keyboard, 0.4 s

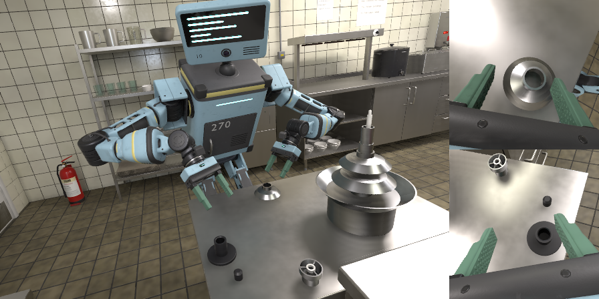R -57 390 630, 49 72 -50, -71 -1 -70, 76. L 160 466 922, -55 73 -40, -57 2 82, 73. Base. Camera 568, -4 35 93, 99 10 0

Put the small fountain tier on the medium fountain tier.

L> a9 f13 w11 e3
